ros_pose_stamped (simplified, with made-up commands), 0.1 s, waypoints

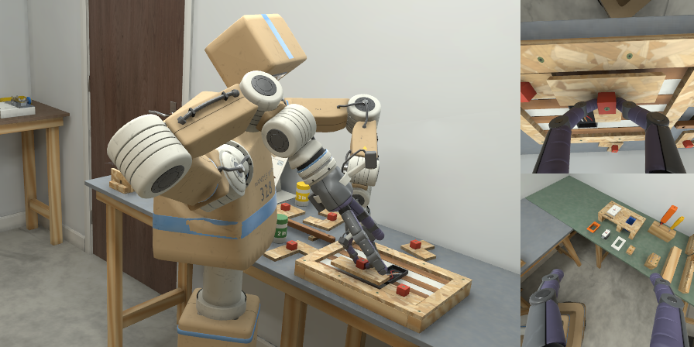R 322 -434 1280, 68 -7 -73, -4 -100 6, 126, tips 0 -74 146, 0 74 147. L 357 236 936, 17 26 -95, -83 56 1, 19, tips 0 18 145, 0 -18 145. Base. Camera 223 -1330 1675, -10 95 -31, 99 13 7
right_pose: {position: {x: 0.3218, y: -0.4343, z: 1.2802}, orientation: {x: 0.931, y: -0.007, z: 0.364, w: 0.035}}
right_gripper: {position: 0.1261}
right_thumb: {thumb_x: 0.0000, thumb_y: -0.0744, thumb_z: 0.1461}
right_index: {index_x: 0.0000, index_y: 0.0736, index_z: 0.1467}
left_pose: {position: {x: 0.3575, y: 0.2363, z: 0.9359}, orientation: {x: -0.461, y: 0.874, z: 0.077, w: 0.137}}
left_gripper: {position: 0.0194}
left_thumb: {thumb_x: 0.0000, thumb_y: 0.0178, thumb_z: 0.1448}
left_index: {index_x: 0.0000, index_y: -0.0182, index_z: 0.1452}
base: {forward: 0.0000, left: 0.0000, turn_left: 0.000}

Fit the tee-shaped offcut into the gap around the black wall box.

right_pose: {position: {x: 0.3221, y: -0.4346, z: 1.2805}, orientation: {x: 0.931, y: -0.007, z: 0.364, w: 0.036}}
left_pose: {position: {x: 0.3575, y: 0.2363, z: 0.9319}, orientation: {x: -0.461, y: 0.874, z: 0.077, w: 0.137}}
left_gripper: {position: 0.0048}
left_thumb: {thumb_x: 0.0000, thumb_y: -0.0043, thumb_z: 0.1349}
left_index: {index_x: 0.0000, index_y: 0.0140, index_z: 0.1292}
base: {forward: 0.0006, left: -0.0005, turn_left: -0.001}
